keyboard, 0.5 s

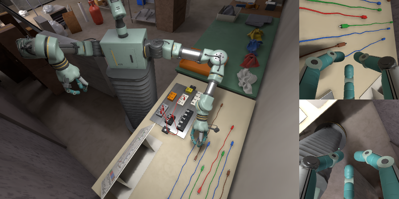R -400 479 445, 0 100 0, -99 0 16, 23, tips 0 -20 147, 17 10 146, -17 9 146. L 211 842 266, -15 69 -71, -14 -73 -67, 20, tips 0 18 146, 16 -9 147, -15 -9 147. Base. Camera 947, -8 80 59, 99 10 0

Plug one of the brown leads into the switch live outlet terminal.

L> d13 f37 s15 k9 e17 j4
